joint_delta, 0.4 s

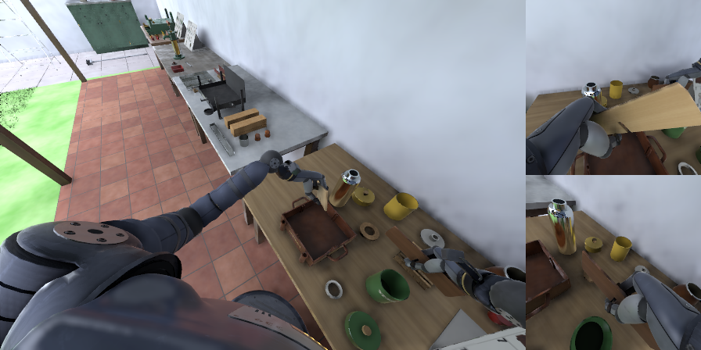R joints 31 84 -63 125 40 -42 82, 416 -318 152, -5 32 -95, 96 -25 -13, 0, tips 19 45 124, 23 55 126, 5 46 122, -10 44 56, -22 42 50. L joints 28 19 -32 96 69 -64 8, 496 -22 200, -33 -58 -75, -80 59 -11, 0, tips 15 -37 122, 23 -49 123, 8 -54 125, -10 -42 56, -22 -42 51. Torso joints 747. Base. Head 24 50. Camera 121 31 717, 59 26 -77, 40 -92 0

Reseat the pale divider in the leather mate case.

R502444505508465442526501t501510496i498490496m500500500r500500500l501499501 L472491570506509527665500t502490497i500501500m498511494r500499500l501501500 B500500500
